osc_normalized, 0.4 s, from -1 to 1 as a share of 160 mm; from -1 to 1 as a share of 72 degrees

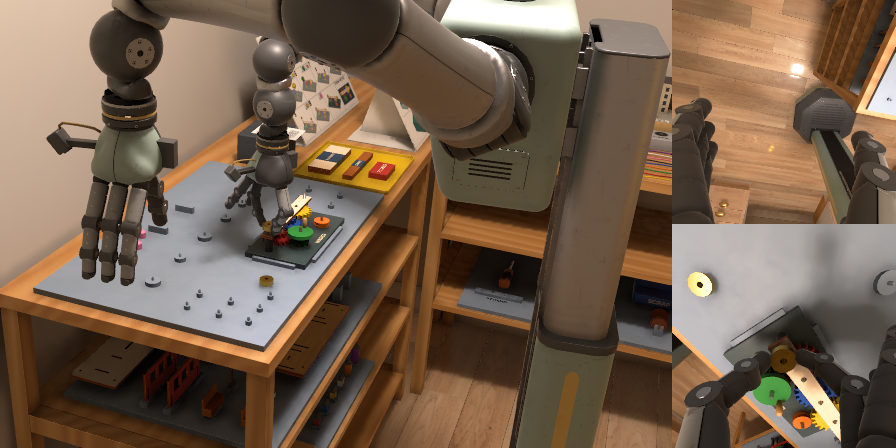R 444 -190 86, 2 -1 -100, 81 -58 2, 21, tips 0 -21 145, 23 94 136, 0 18 147, -23 89 139. L 447 393 326, 0 0 -100, 0 -100 0, 126, tips 0 76 145, 23 -74 147, 0 -74 147, -23 -74 147. Base. Camera 48 1259 806, 16 -89 -43, -98 -21 6

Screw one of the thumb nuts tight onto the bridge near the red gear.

[-0.001, 0.002, -0.013, 0.008, 0.009, -0.003, 0.91, 0.000, 0.000, 0.000, 0.000, 0.000, 0.000, 0.000, 0.000, 0.000, 0.000, 0.000, 0.000, 0.000, 0.000, 0.000, 0.000, 0.000, 0.000, -1.00, 0.000, 0.000, 0.000, 0.000, 0.000, 0.000, 0.000, 0.000, 0.000, 0.000, 0.000, 0.000, 0.000, 0.000, 0.000]
